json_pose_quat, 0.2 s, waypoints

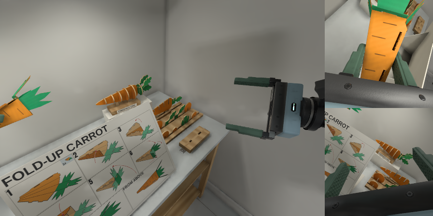R 511 -164 1135, 40 91 -12, 75 -25 62, 110. L 484 449 1092, 59 -49 -64, -38 -87 32, 44. Base. Camera 190 3 1351, 81 3 -59, 4 -100 0
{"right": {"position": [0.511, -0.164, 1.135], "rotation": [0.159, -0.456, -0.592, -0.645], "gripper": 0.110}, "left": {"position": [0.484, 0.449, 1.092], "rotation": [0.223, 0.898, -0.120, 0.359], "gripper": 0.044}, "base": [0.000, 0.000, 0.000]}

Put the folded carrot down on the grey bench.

{"right": {"position": [0.508, -0.174, 1.133], "rotation": [0.160, -0.491, -0.575, -0.635]}, "left": {"position": [0.484, 0.465, 1.042], "rotation": [0.182, 0.891, -0.161, 0.384], "gripper": 0.035}}
